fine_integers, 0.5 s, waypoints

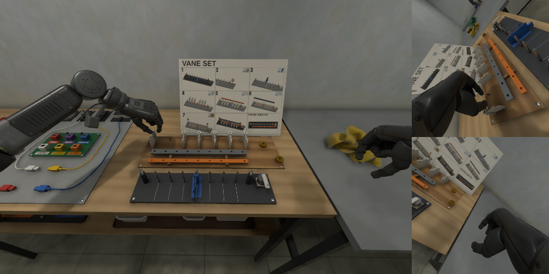R 400 -382 973, 0 -1 -100, 100 -1 0, 21, tips 15 21 124, 15 72 125, 6 43 74, -10 40 66, -21 39 59. L 599 184 910, 25 -4 -97, -11 99 -7, 5, tips 15 -32 125, 16 -61 126, 6 -43 74, -10 -40 66, -21 -39 60. Base. Head 0 32. Camera 169 -1 1265, 74 0 -67, 0 -100 0
39992,-38214,97256,22315,22049,-62,2148,1510,2117,12446,1488,7214,12542,623,4316,7362,-1011,4017,6607,-2116,3926,5935,59893,18402,91009,-1678,28809,-874,489,1516,-3244,12454,1572,-6128,12580,647,-4338,7395,-1005,-4017,6586,-2112,-3914,5957,0,0,0,-4,5595

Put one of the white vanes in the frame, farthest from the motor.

39990,-38237,97245,22319,22051,-51,2128,1526,2076,12446,1478,7174,12538,613,4333,7392,-1017,4022,6626,-2103,3876,5925,62116,20283,89497,-1544,28742,-886,465,1505,-3266,12450,1563,-6132,12582,647,-4325,7390,-1011,-4016,6591,-2156,-3917,5974,-21,22,1,-5,5593
